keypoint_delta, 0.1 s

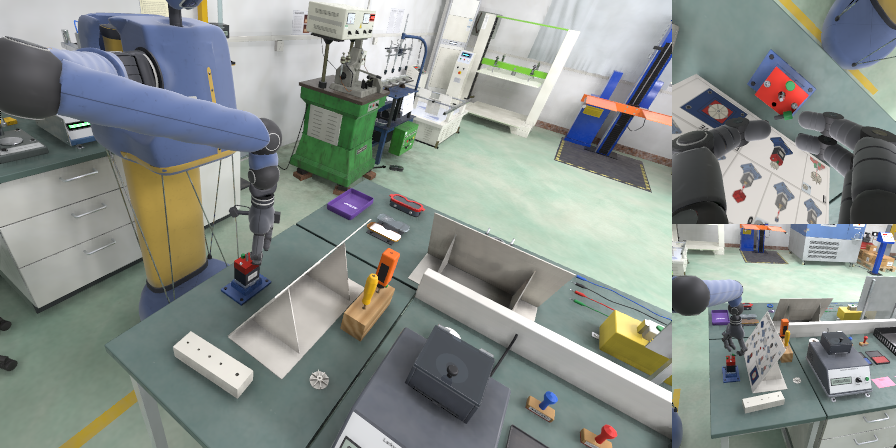R -120 689 797, -1 100 0, -2 -1 100, 30, tips 0 -27 158, 15 26 161, -15 25 160. Base. Camera 826, 9 57 82, 99 -15 0

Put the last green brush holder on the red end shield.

R500506500501500499501500499t500500501i500500500m500500500 B500500500
